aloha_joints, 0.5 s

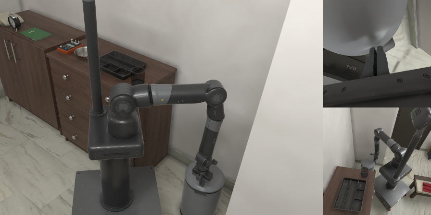R joints 2 81 -4 105 -33 -13 -12, 493 -38 405, 10 4 -99, 68 -74 3, 4. Camera 13 -1139 1780, 15 80 -58, 99 -15 6
[0.033, 1.410, -0.078, 1.826, -0.583, -0.230, -0.208, 0.04]

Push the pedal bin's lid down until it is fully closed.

[0.001, 1.229, -0.106, 2.042, -0.564, -0.267, -0.220, 0.60]
